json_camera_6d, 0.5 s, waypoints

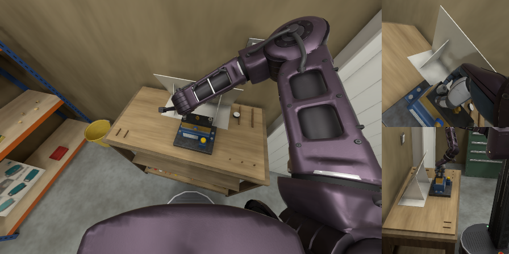R -26 -60 581, 1 54 84, 5 -84 54, 19, tips 13 17 105, 12 61 105, 5 36 62, -8 33 55, -18 33 49. Base. Head 0 57. Camera 653, 0 -54 -84
{"arm": {"position": [-0.026, -0.060, 0.581], "rotation": [-0.999, -0.037, 0.031, 0.048, -0.840, 0.540], "gripper": 0.019, "thumb": [0.013, 0.017, 0.105], "index": [0.012, 0.061, 0.105], "middle": [0.005, 0.036, 0.062], "ring": [-0.008, 0.033, 0.055], "little": [-0.018, 0.033, 0.049]}, "base": [0.000, 0.000, 0.000], "head": [0.001, 0.998]}

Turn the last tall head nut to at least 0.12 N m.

{"arm": {"position": [-0.025, -0.061, 0.582], "rotation": [-0.723, 0.580, -0.374, -0.690, -0.610, 0.389], "gripper": 0.019, "thumb": [0.013, 0.017, 0.104], "index": [0.012, 0.061, 0.105], "middle": [0.006, 0.036, 0.062], "ring": [-0.008, 0.034, 0.055], "little": [-0.018, 0.033, 0.050]}, "base": [0.000, 0.000, 0.000], "head": [-0.001, 0.997]}
